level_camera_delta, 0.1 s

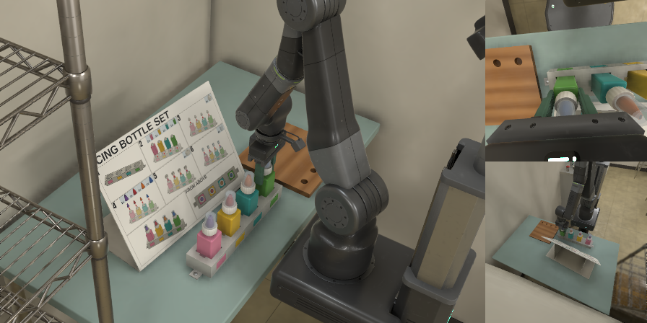R 127 1147 1280, 0 100 0, -53 0 -85, 44. Base. Camera 1242, 4 65 76, 100 -6 0

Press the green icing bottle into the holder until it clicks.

R501507499500500500490 B500500500
